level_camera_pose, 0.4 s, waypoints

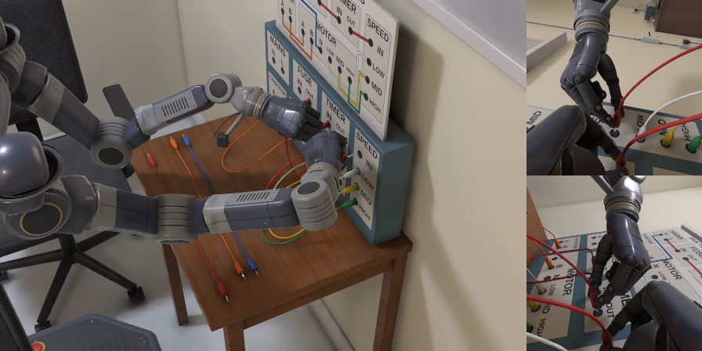R 121 909 1007, 56 60 57, -38 -43 82, 1, tips 15 35 124, 16 58 126, 7 45 63, -10 43 56, -22 42 51. L 90 924 1075, 79 61 6, -40 44 80, 1, tips 15 -36 124, 16 -59 126, 7 -45 63, -10 -43 56, -22 -41 51. Base. Camera 1120, -2 69 73, 100 3 0
R530727502556560557462457582001t500500500i500500500m500500500r500500500l500500500 L523731519579561506460544580001t500500500i500500500m500500500r500500500l500500500 B500500500

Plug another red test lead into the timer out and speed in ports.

R531727502554558561462452579000t501509497i501491497m500500501 L522731519581559503465544583000t501491497i501510497
